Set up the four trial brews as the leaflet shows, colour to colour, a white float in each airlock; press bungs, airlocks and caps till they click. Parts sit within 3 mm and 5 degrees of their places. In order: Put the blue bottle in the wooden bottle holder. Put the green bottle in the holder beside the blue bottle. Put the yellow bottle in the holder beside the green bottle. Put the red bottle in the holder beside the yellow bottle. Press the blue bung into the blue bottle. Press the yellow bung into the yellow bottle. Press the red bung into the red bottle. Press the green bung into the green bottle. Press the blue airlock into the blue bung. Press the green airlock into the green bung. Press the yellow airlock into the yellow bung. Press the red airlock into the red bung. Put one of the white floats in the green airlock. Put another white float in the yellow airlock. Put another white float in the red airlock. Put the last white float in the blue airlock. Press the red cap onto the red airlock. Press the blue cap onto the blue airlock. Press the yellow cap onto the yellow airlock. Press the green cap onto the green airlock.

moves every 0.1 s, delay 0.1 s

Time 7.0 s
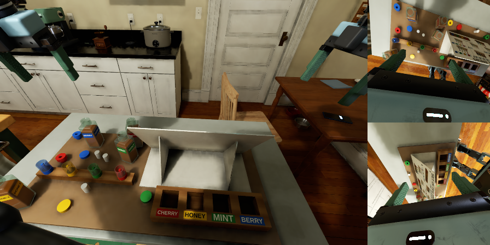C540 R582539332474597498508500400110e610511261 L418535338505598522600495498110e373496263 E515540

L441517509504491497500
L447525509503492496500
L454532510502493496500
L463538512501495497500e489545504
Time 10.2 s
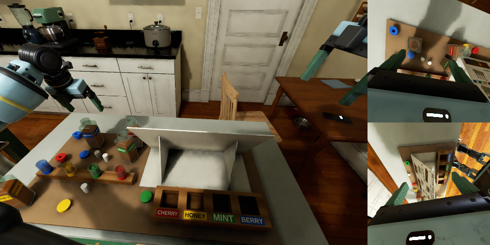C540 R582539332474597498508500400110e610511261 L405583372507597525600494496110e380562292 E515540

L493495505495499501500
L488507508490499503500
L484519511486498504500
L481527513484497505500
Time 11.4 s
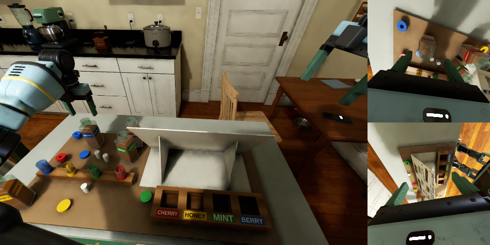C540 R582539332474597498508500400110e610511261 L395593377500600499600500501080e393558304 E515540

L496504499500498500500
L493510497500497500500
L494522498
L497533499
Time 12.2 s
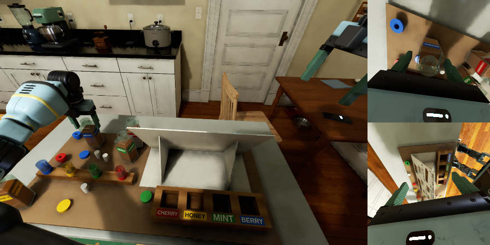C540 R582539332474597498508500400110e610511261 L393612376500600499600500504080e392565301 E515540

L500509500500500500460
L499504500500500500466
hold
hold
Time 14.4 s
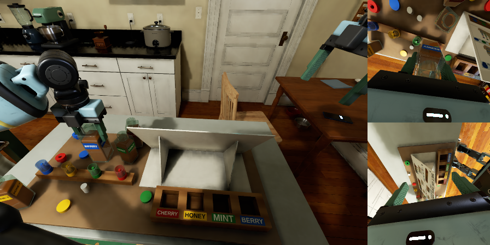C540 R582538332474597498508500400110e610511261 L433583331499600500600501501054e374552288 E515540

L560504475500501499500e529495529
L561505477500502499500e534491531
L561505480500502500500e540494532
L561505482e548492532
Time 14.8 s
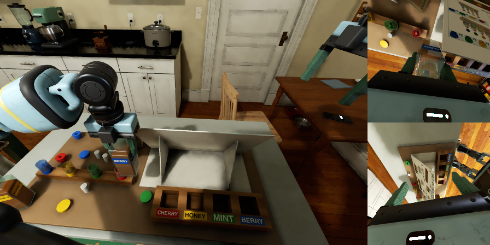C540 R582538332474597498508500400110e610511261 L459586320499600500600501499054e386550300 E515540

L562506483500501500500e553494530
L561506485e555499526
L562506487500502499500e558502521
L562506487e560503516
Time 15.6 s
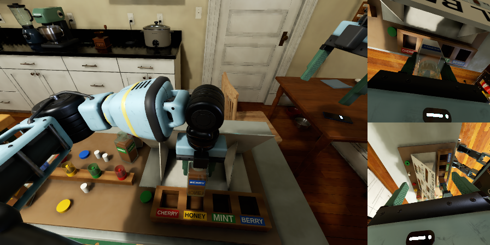C540 R582538332474597498508500400110e610511261 L513592309499600499600501495054e435549318 E515540

L562507488501501499500e560501491
L561507488501502500500e559500486
L556506489e554499483
L549506491e546500482
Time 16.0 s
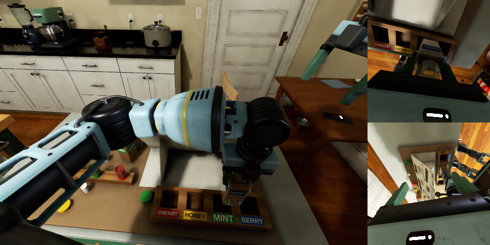C540 R582538332474597498508500400110e610511261 L539596304499600499600501493054e462550314 E515540

L535505494e531500486
L520503496e518500491
L509501499e507500496
Le503500498
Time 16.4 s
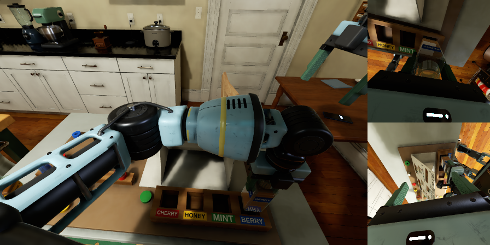C540 R582538332474597498508500400110e610511261 L552598301499600500600501493054e477550308 E515540

hold
hold
L498504501499500499500
L497509502499499499500
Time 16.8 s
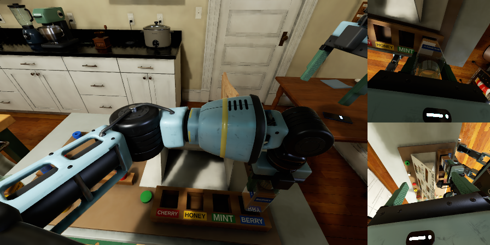C540 R582539332474597498508500400110e610511261 L553599302500600499600500493054e477550308 E515540

L498512502
L499512501
L500515500
L500518500
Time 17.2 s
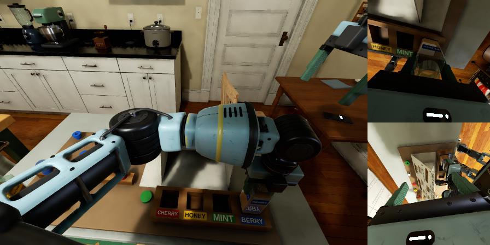C540 R582539332474597498508500400110e610511261 L552605302500600499600500494054e476554308 E515540

L500518500
L500514500
L500507500
hold
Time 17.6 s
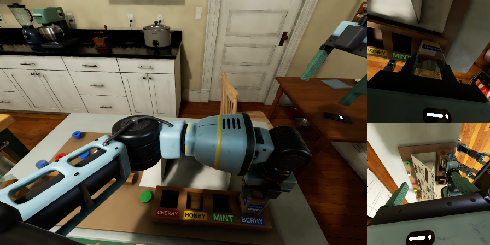C540 R582539332474597498508500400110e610511261 L552613302500600499600500494054e476558307 E515540

hold
L500499500500499499511
hold
L499498500
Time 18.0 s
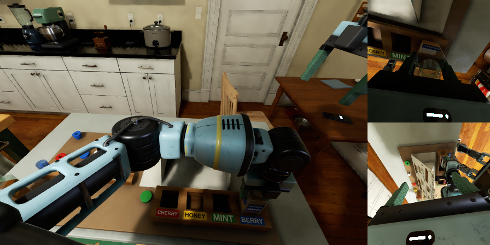C540 R582539332474597498508500400110e610511261 L552612303501600499600499495065e476558307 E515540

L500496500
L500491500
L500484500e501488502
L500469500
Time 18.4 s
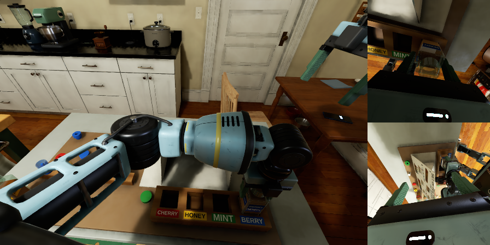C540 R582539332474597498508500400110e610511261 L552609302501600499600499495065e475557308 E515540

L499455500
L497444501
L494440504500500501515e498464503
L486441510e490455505
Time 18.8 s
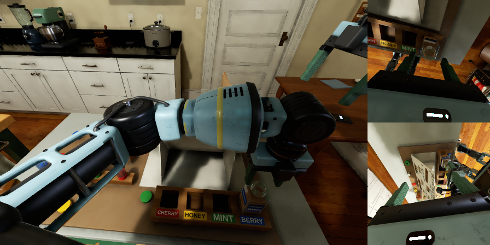C540 R582539332474597498508500400110e610511261 L551589303501600499600499495065e476548309 E515540

L476446517500501501500e479454507
L465457526499503500500e467463510
L457470532499504500500e458472511
L451483536500505501500e453480510
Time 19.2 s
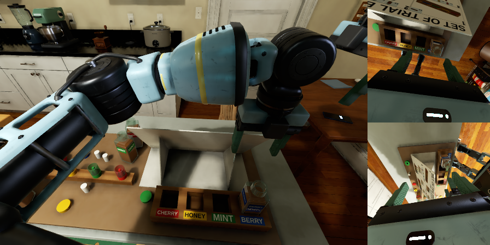C540 R582538332474597498508500400110e610511261 L539567312501600498600499492080e467529312 E515540

L449492537500505501500e452492509
L448499537499505500500e452502508
L448504537499505500500
L447506535500504500500
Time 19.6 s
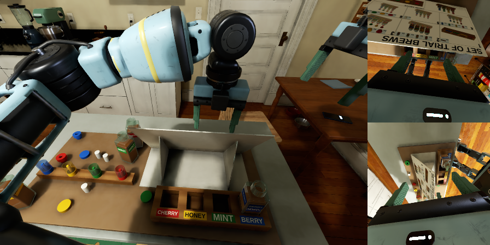C540 R582539332474597498508500400110e610512262 L517565328501600498599499484080e445525316 E515540

L445508532500504501500
L444509530500505501500
L444511527500505500500e454508494
L443514524500504500500e454507491
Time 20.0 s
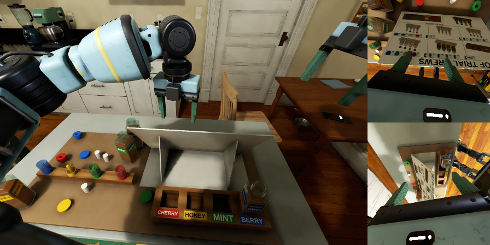C540 R582539332474597498508500400110e610511261 L492569341501600498597499477080e425530317 E515540

L442516522500504500500
L442518519500504501500
L442520516500504501500
L442524514500505500500
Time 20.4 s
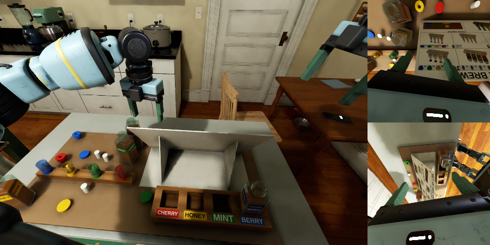C540 R582538332474597498508500400110e610511261 L467576350501600498596499471080e406534312 E515540

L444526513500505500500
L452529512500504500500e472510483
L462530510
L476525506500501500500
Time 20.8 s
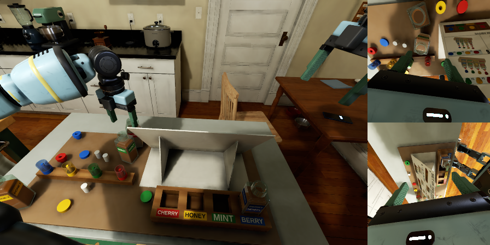C540 R582538332474597498508500400110e610511261 L444588355501600498594498465080e391540304 E515540

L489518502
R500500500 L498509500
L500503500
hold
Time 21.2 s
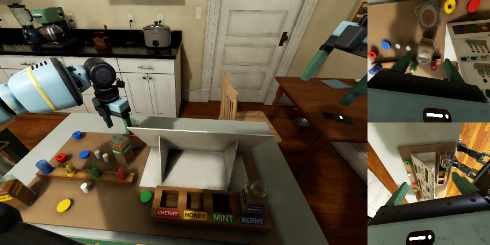C540 R582539332474597498508500400110e610511261 L440594356501600498593498464080e387543301 E515540

hold
hold
L495500496500499500500
L488500490500498501500
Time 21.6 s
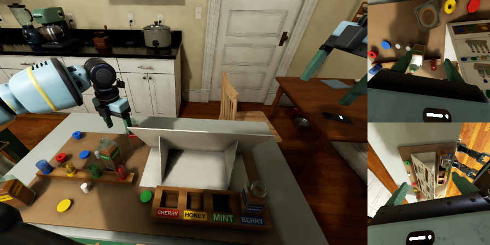C540 R582539332474597498508500400110e610511261 L439594356501600499593498464080e387543301 E515540

L478500482500496501500
L471500477500494500500
L474500480500495500500
L483500487500497500500
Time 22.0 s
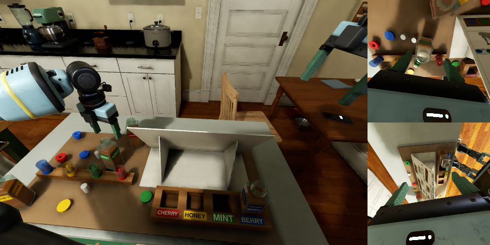C540 R582539332474597498508500400110e610511261 L429594348500600499596499471080e379543294 E515540

L493500494
hold
hold
hold
L499505502
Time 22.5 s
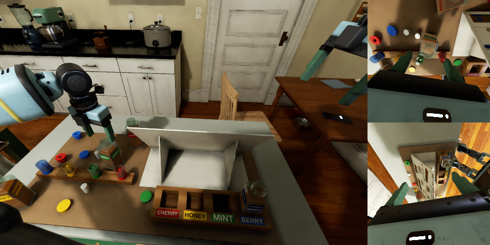C540 R582539332474597498508500400110e610511261 L426594345500600499596499472080e375543290 E515540

L499512503500501500500
L499522503
L499530503500501500500
L500534501e501507501
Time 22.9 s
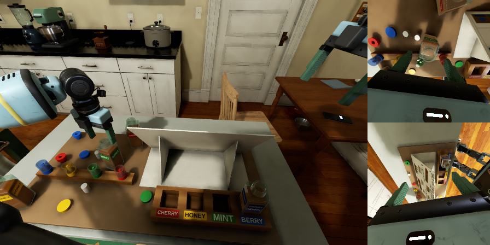C540 R582539332474597498508500400110e610511261 L426600346500600499596500471080e375545290 E515540

L500534500e501506501
L500525500
L500516500500500500460
L500508500500500500460
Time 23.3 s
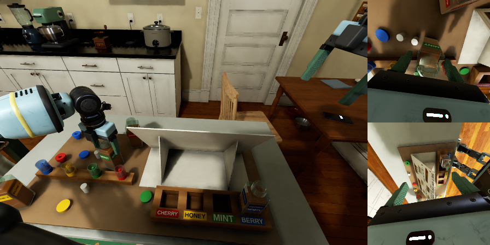C540 R582538332474597498508500400110e610511261 L426613346500600499596500471080e376548291 E515540

L500503500500500500465
hold
hold
hold
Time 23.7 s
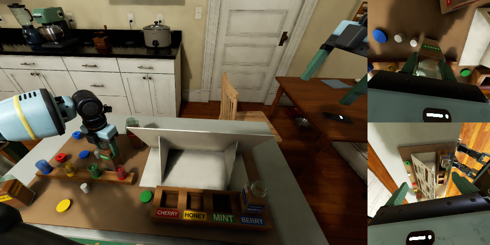C540 R582538332474597498508500400110e610511261 L426615346500600499596500471054e376549291 E515540

hold
L500493500
L500483500
L502465499
L503450495
L508441488
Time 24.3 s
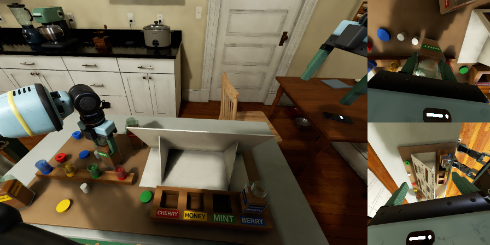C540 R582538332474597498508500400110e610511261 L426608346500600499596500471054e376547290 E515540

L514442481500499500500e499482499
L523454469500497500500e499485499
L532468459500496500500e501489501
L540486455500497500500e507494507
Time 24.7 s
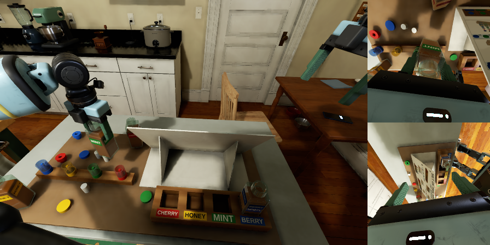C540 R582538332474597498508500400110e610511261 L433585338500600499596499473054e375540290 E515540

L547497457500497500500e514497515
L553506463500496500500e526498525
L558508470500496499500
L561509476500496499500
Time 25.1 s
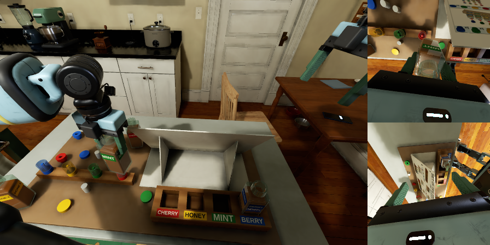C540 R582539332474597498508500400110e610511262 L452583320500600499598500478054e381539296 E515540

L562511479500496499500
L563512483500496500500e558502532
L564512486500496500500e562501527
L564512489500496499500e563503521
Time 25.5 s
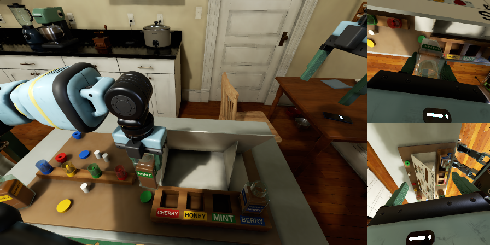C540 R582538332474597498508500400110e610511261 L479588311500600499599500484054e403539311 E515540

L564512489500496499500e564505516
L564513489500496499500e565506510
L563512490500496499500e564506504
L559511491500497499500e558505499
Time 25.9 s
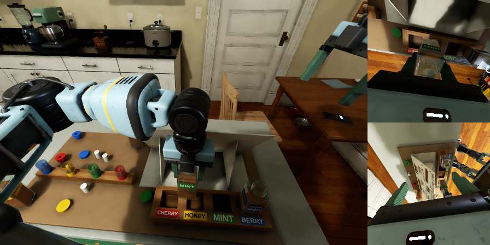C540 R582539332474597498508500400110e610511261 L506593307500600499600500490054e431541318 E515540

L551513492500497500500e551507496
L537509495e536505495
L522506497e521503496
L509502499
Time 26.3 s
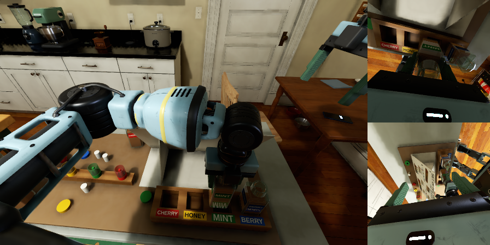C540 R582539332474597498508500400110e610511261 L528599304500600499600500495054e453544317 E515540

L502500499
hold
hold
L501503501
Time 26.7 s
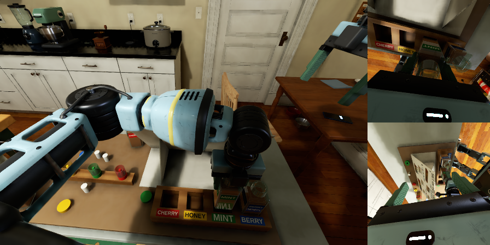C540 R582539332474597498508500400110e610511261 L530600303500600499600499495054e455545316 E515540

L502508501499500500500
L501510500
L500511500
L500514500
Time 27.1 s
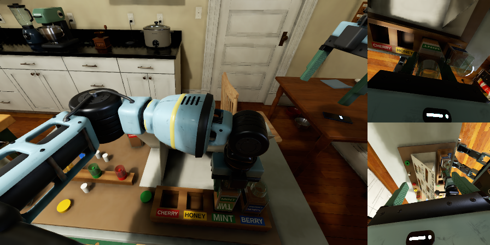C540 R582539332474597498508500400110e610511261 L531604303500600498600499495054e455547316 E515540

L500517500
L500517500
L500513500
L500506500
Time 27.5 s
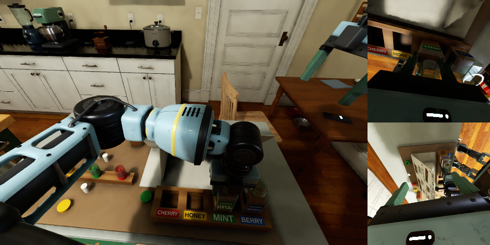C540 R582539332474597498508500400110e610511261 L531611304500600498600500495054e456551316 E515540

hold
L500499500
hold
L500500500500500499511
hold
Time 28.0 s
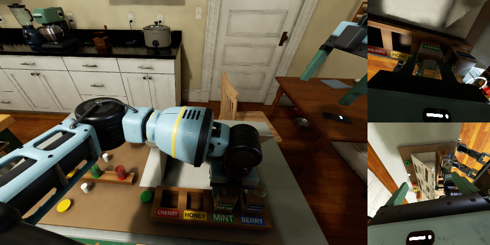C540 R582539332474597498508500400110e610511261 L531612304500600498600500495054e456552316 E515540

L500499500
L500498500
L500496500
L500491500
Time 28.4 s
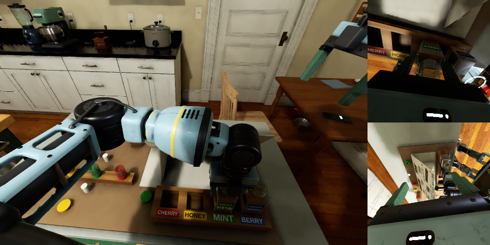C540 R582539332474597498508500400110e610511261 L531612304501600498600499495065e455552316 E515540

L500483500
L500471500e501481501
L499461500500500501500
L493462500
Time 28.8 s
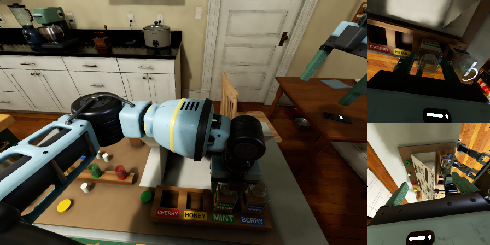C540 R582539332474597498508500400110e610511261 L531604304501600498600499495065e455547316 E515540

L484471500500500500515
L466482502500498500500
L449491502500497500500
L439497502500496500500e439498503
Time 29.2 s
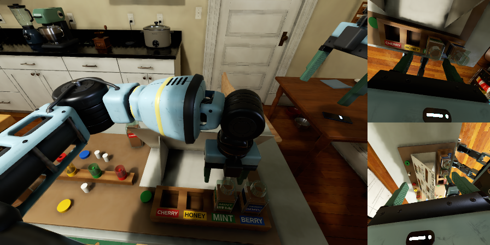C540 R582539332474597498508500400110e610512262 L523591304501600498600499496080e448541318 E515540

L436500502499496500500e437498497
L435501502499496501500
L435500503500496501500
L435502502500496501500
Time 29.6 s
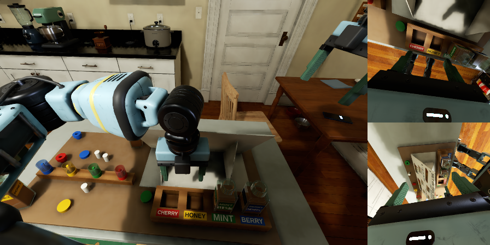C540 R582538332474597498508501400110e610511261 L496590305501600498600499502080e420540317 E515540

L436501502499497500500
L436501502499497500500
L435501502499496501500
L435501502500496501500
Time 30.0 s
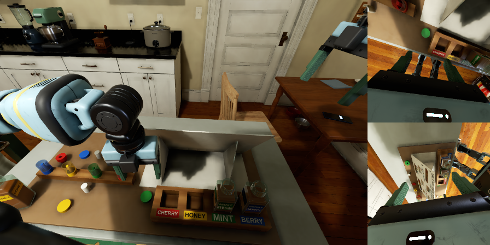C540 R582539332474597498508500400110e610511261 L468591305502600499600498507080e391542304 E515540

L436501503500496501500
L436501503499496501500
L436501502499497501500
L436501502500497500500
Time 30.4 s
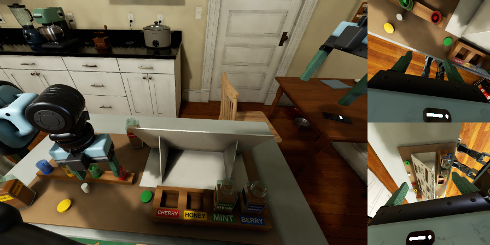C540 R582539332474597498508500400110e610511261 L440591306501600498599499513080e368543281 E515540

L436501502500496500500
L436501503500496501500e481499446
L436501503500496501500e488500451
L437501503500496500500e492500456
